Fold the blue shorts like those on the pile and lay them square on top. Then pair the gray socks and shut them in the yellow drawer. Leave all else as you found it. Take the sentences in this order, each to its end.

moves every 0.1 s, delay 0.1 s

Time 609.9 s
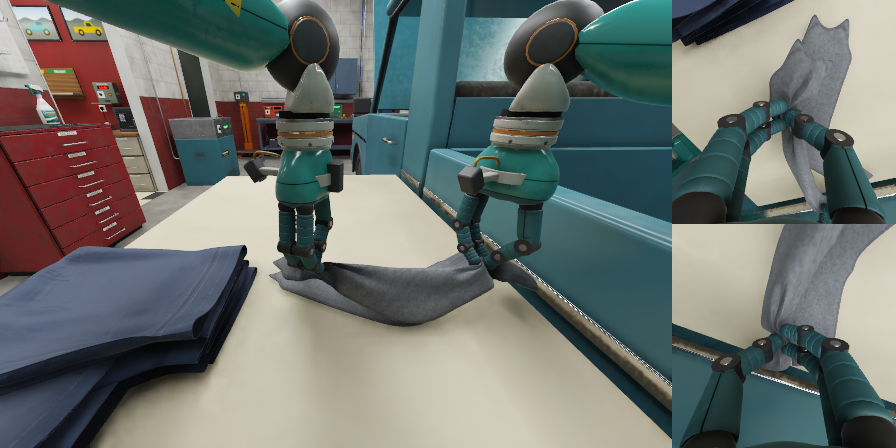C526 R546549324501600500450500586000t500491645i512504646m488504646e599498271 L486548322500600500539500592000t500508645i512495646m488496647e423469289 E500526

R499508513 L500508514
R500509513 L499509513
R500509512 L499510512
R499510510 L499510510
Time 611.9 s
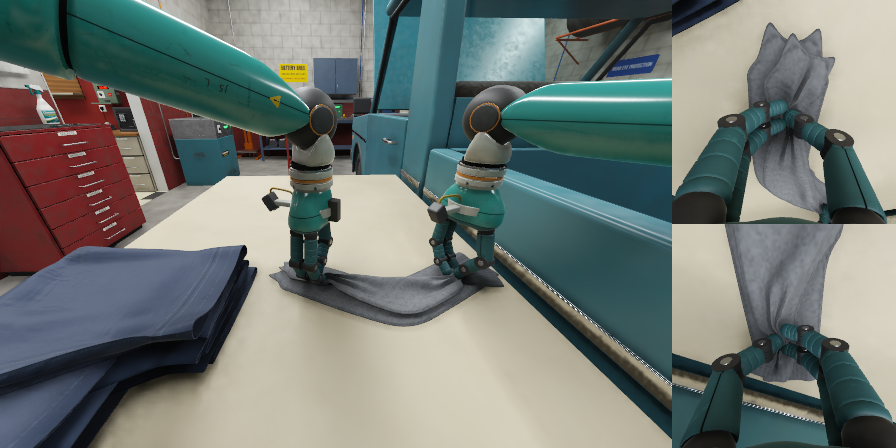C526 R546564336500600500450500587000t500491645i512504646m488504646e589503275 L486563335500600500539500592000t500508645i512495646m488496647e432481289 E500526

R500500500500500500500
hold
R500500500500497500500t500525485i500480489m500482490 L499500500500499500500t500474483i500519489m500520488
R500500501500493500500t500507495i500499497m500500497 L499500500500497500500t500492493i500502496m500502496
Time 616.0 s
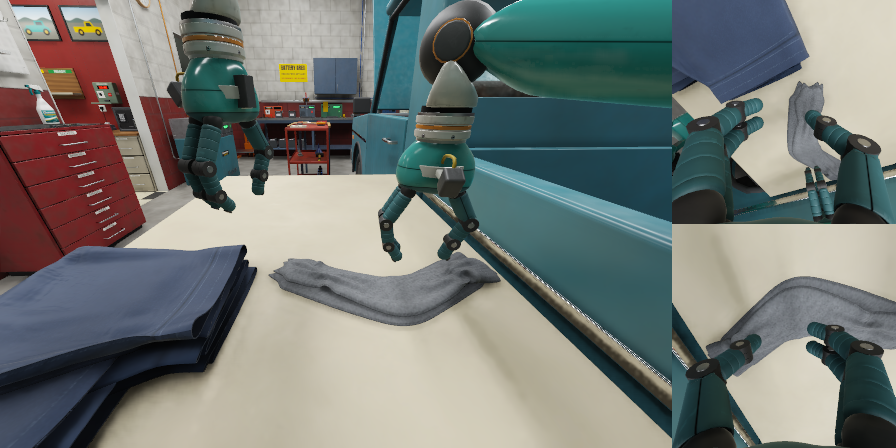C526 R523547324500600500400500505050t500466646i512533647m488533647e582495281 L459524329500600500546500589047t500532645i512469647m488469647e402456282 E500526

R492500496500494500500 L491494499
hold
hold
hold
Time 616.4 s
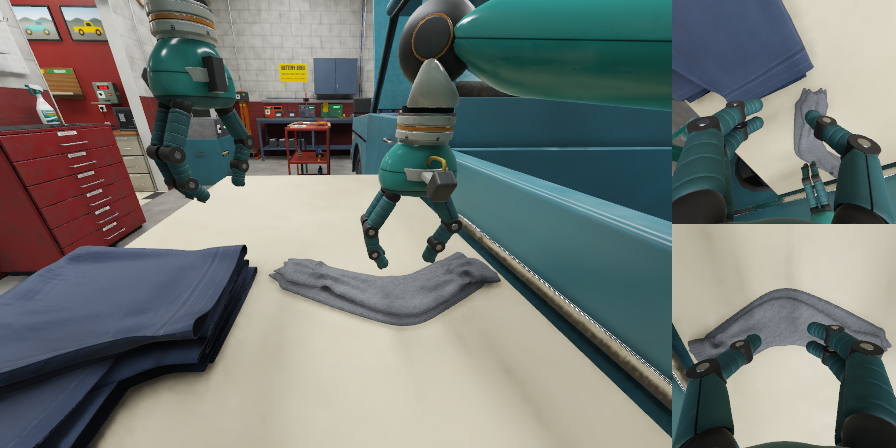C526 R519548322500600500400500496050t500466646i512533647m488533647e581495282 L456522329500600500547500588047t500532645i512469647m488469647e400455281 E500526

R499506502t500497500i500503500m500503500
R498512505
R498515505
R499514504i500501500
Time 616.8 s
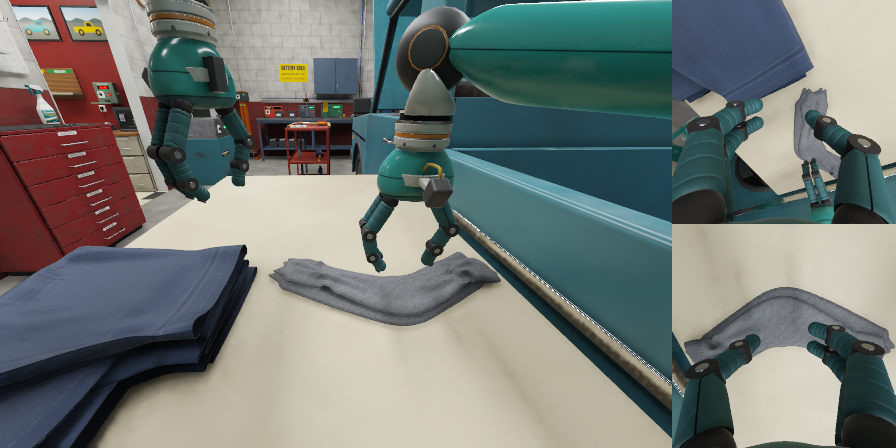C526 R519550324500600500400500497053t500464646i512535647m488534647e580496282 L456522329500600500547500588047t500532645i512469647m488469647e400455281 E500526

R499514503
R498513503
R499512503
R500511502
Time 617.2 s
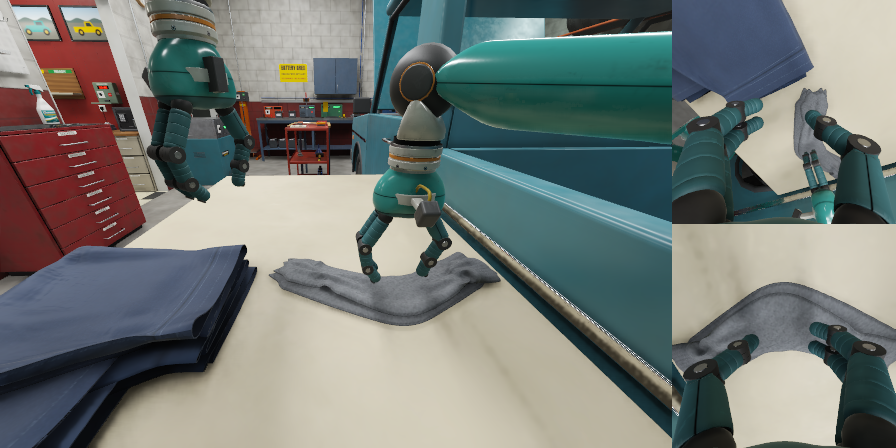C526 R518557325500600499400500497055t500463646i512536647m488535646e578499281 L456522329500600500547500588047t500532645i512469647m488469647e400455281 E500526

R500511501
R500511500
R500510500
R500509500
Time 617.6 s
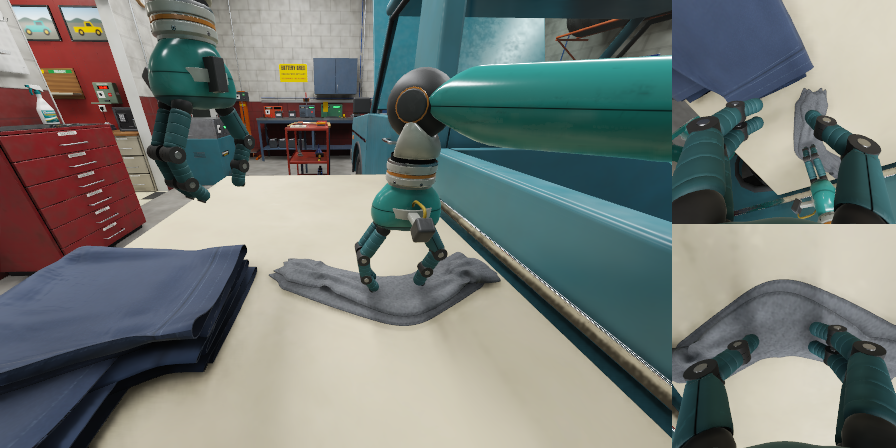C526 R519562326500600499400500497055t500463646i512536647m488535646e577501281 L456522329500600500547500588047t500532645i512469647m488469647e400455281 E500526

R500508500
R500508500
hold
hold
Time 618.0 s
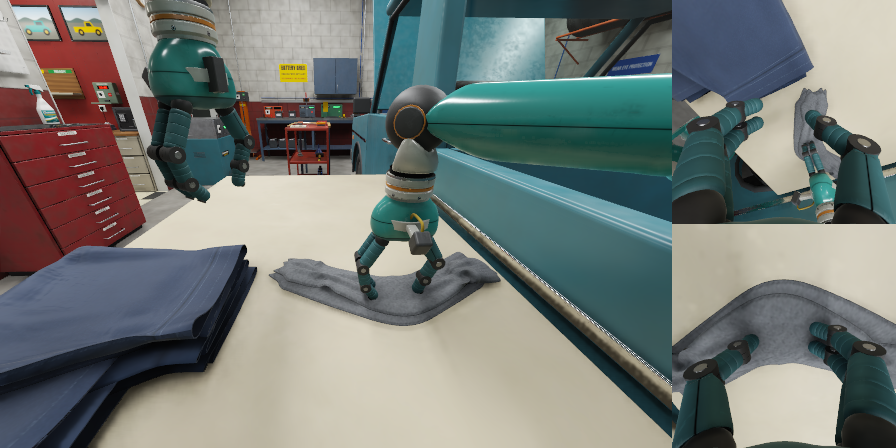C526 R518565326500600500400500497055t500463646i512536647m488535646e577503280 L456522329500600500547500588047t500532645i512469647m488469647e400455281 E500526

hold
Rm500501500
Rt500504500i500496500m500496500
R500502500t500505500i500495500m500495500
Rt500505500i500495500
Rt500505500i500495500m500495500
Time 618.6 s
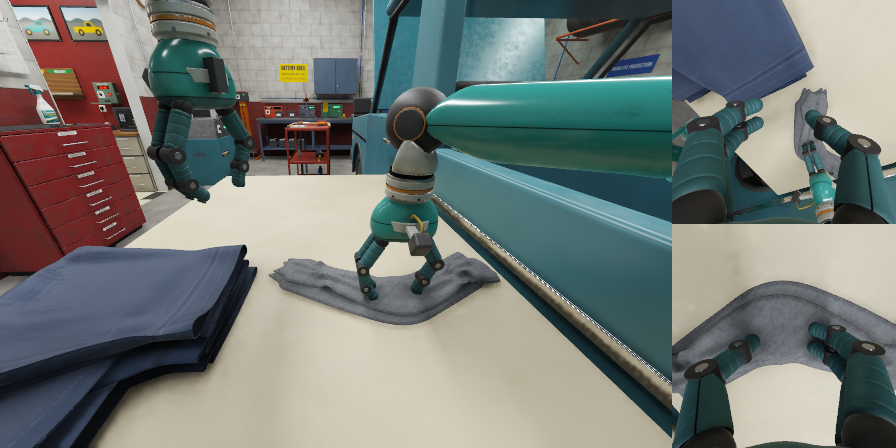C526 R518565326500600500400500497050t500466646i512533647m488533646e577503280 L456523329500600500547500588047t500532645i512469647m488469647e400455281 E500526

R501503500t500505500i500495500m500495500
Rt500505500i500495500m500495500
Rt500506500i500495500m500495500
Rt500506500i500495500m500495500
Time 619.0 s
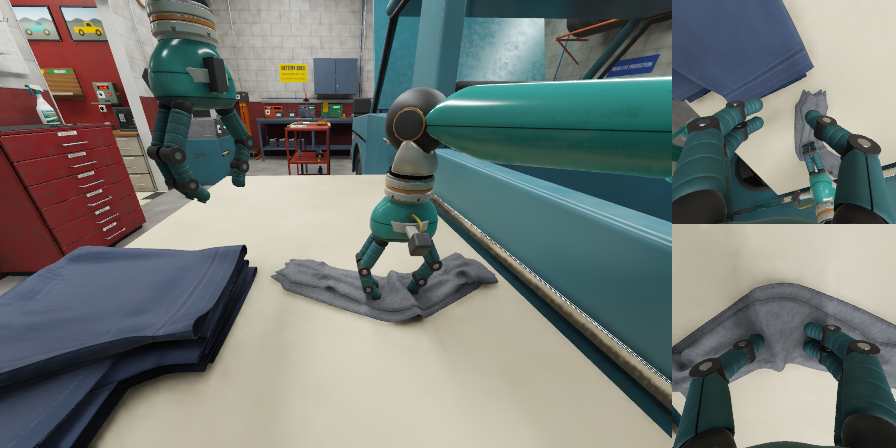C526 R518565326500600500400500497041t500470646i512528647m488528646e577503280 L456523329500600500547500588047t500532645i512469647m488469647e400455281 E500526

Rt500506500i500495500m500495500
Rt500506500i500495500m500495500
Rt500505500i500495500m500495500
Rt500505500i500495500m500496500
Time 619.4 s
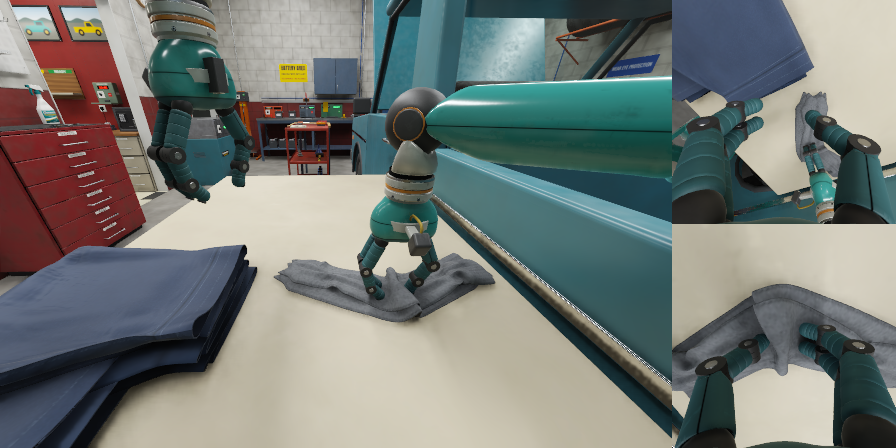C526 R518565326500600500400500497029t500477646i512523646m488523646e577503280 L456523329500600500547500588047t500532645i512469647m488469647e400455281 E500526

Rt500505500i500495500m500496500
Rt500505500i500496500m500496500
Rt500505500i500496500m500496500
Rt500505500i500496500m500496500
